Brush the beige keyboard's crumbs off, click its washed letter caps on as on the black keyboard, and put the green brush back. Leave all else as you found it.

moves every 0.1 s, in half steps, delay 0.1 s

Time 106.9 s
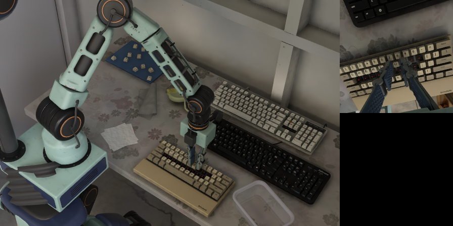C545 R520820510500600500580500439021e462691537

R499496498
R498492497500500500480
hold
R500498500
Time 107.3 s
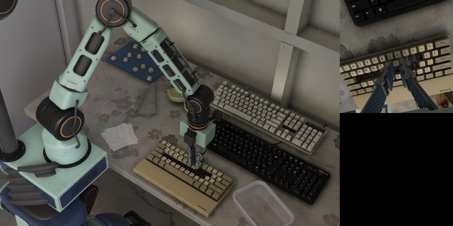C545 R520819510500600500580500439009e461690537

hold
hold
R500508500
R500516500
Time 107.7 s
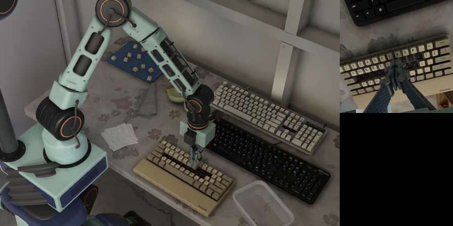C545 R520819510500600500580500439000e461690537

R500518500
R500516500
R500518500
hold
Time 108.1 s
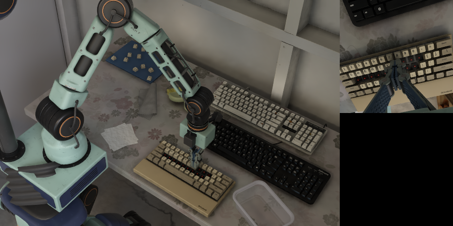C545 R520821510500600501580500439000e462691537

hold
R500510500
R500502503
R497486512500494500500
R493472528500488500517
R490466553500478500500
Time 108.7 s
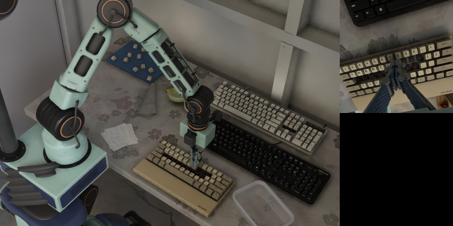C545 R520820511500600500581500441000e461690537

R487468580500466500500
R482478603500454500500
R479488618500448500500e462494526
R478496624500446500500
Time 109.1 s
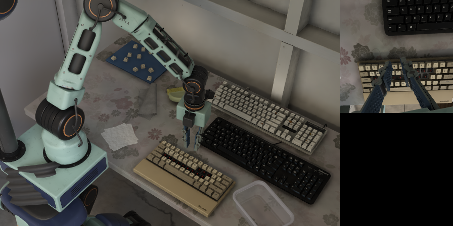C545 R517813527500600500593500463023e451686538

R478500627500444500500
R476500628500444500500
R476500628500446500500
R478500627503446500500
